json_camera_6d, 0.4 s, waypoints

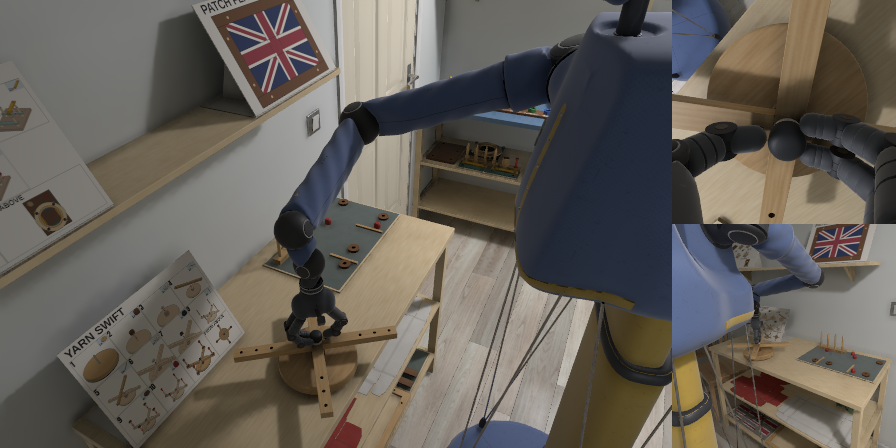R -50 306 1327, 5 81 58, -97 18 -17, 29, tips 0 -27 158, 15 23 160, -15 25 160. Base. Camera 1112, -4 -82 -58
{"arm": {"position": [-0.050, 0.306, 1.327], "rotation": [0.240, 0.552, -0.798, -0.969, 0.182, -0.166], "gripper": 0.029, "thumb": [0.000, -0.027, 0.158], "index": [0.015, 0.023, 0.160], "middle": [-0.015, 0.025, 0.160]}, "base": [0.000, 0.000, 0.000]}

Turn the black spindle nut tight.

{"arm": {"position": [-0.050, 0.306, 1.327], "rotation": [0.759, 0.347, -0.551, -0.649, 0.470, -0.598], "gripper": 0.035, "thumb": [0.000, -0.029, 0.159], "index": [0.015, 0.028, 0.160], "middle": [-0.015, 0.029, 0.160]}, "base": [0.000, 0.000, 0.000]}
